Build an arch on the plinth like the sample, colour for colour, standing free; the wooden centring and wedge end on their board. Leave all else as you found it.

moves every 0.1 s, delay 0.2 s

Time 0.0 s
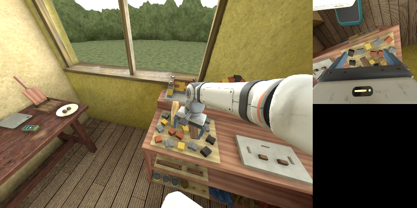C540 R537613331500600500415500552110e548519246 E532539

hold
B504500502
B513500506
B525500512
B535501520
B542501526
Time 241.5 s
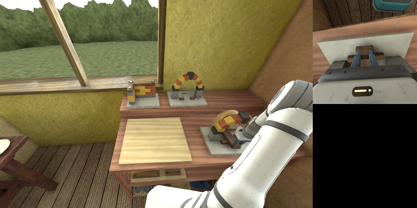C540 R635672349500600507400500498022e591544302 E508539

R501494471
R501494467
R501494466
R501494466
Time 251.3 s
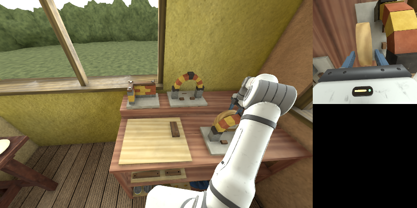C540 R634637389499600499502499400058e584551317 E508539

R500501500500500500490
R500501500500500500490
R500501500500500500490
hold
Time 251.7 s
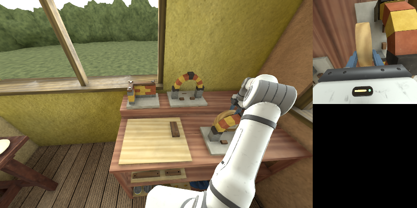C540 R634638389499600499502499400043e585551317 E508539

hold
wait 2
R500494500
R498487500
R490474501
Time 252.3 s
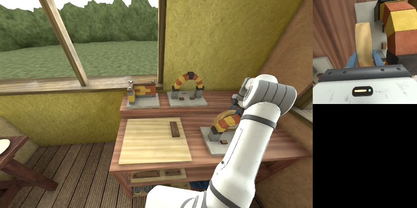C540 R634638389499600499502499400043e585551317 E508539

R478466501
R462468502
R450478502
R443488503
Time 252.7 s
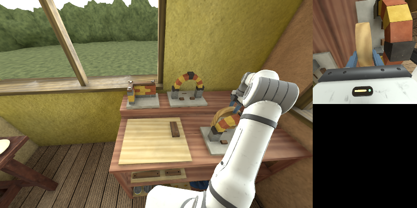C540 R629628389499600499502499400043e581548315 E508539

R441493503
R441496502500499500500
R442496500
R442496496
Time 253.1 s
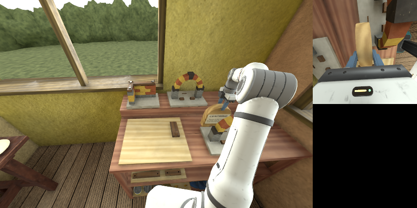C540 R603624391500600500502500400043e567538310 E508539

R442495493
R443495488
R444495484500499501500
R445496480
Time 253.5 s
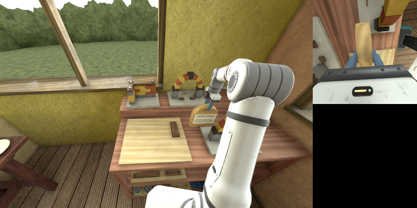C540 R583624389500600500503500400043e559534307 E508539

R447496477500499500500
R449496473
R450495470
R452497467
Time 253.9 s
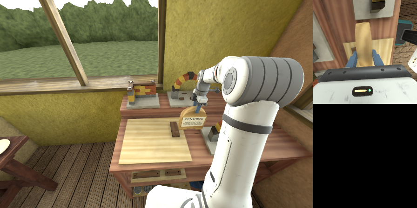C540 R558623379500600500504500400043e547527295 E508539

R453500466
R454505465
R456511467500499500500
R463521472
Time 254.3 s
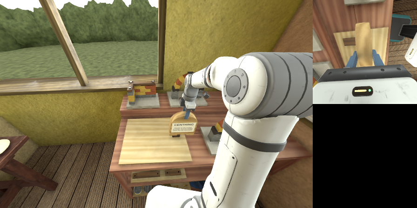C540 R541623368500600500504500400043e542523286 E508539

R473528480
R485525489
R494517495
R499508499
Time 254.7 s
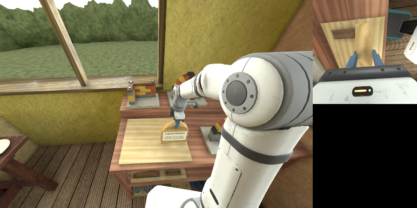C540 R527634357500600500505501400043e538522282 E508539

R500503500
hold
hold
hold
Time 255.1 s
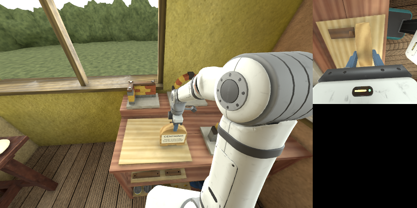C540 R527637357500600500505500400043e538522283 E508539

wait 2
R500501499
R500504499
R500506499
R500506499
R500506499
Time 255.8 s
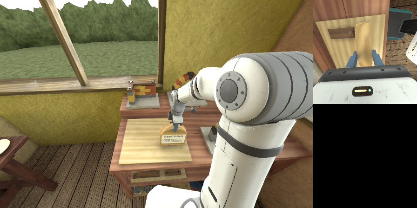C540 R527638357499600500505500400043e538523284 E508539

R500504500
R500501500
hold
hold
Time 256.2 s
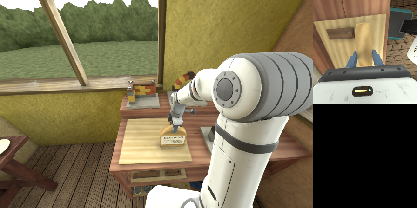C540 R527641357499600500505500400043e538523286 E508539

R500500500501500500517
hold
hold
hold
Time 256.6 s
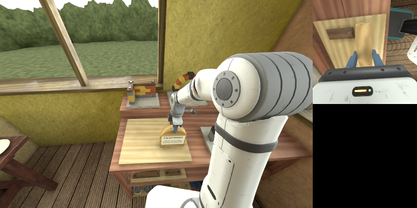C540 R527641357499600501505501400046e538523286 E508539

hold
hold
R500494499
R500485499
R500471499
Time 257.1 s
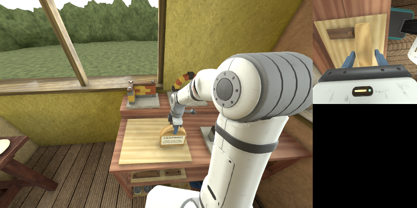C540 R527640357499600501505501400060e538523285 E508539

R500460497
R501453489
R502452478500500500540
R504461467499500500540
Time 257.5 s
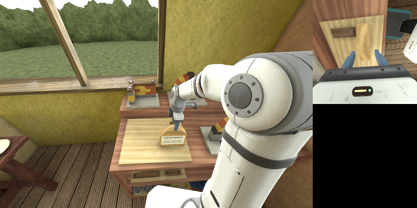C540 R527628356499600501505501400060e538521279 E508539

R504473463499500500540
R503486469499500500540
R502493479500500500536
R501498490
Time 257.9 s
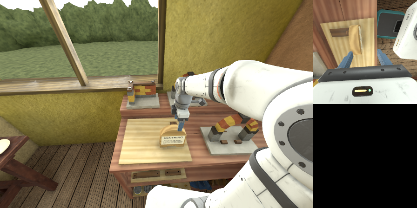C540 R528614344499600501505501400079e541519261 E508539

hold
hold
hold
hold
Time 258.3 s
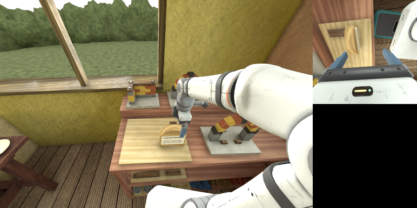C540 R529613339499600501505501400110e542518255 E508539

hold
hold
hold
hold
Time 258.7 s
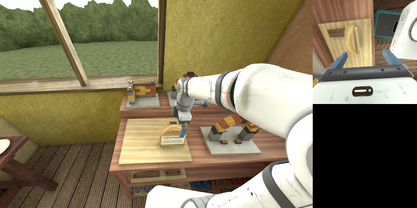C540 R529613340499600501505501400110e542518255 E508539

hold
hold
hold
hold
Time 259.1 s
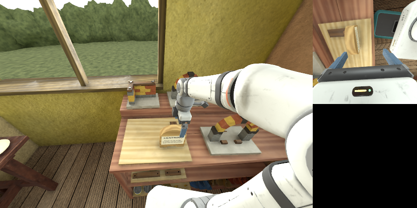C540 R529613340499600501505501400110e542518255 E508539

done
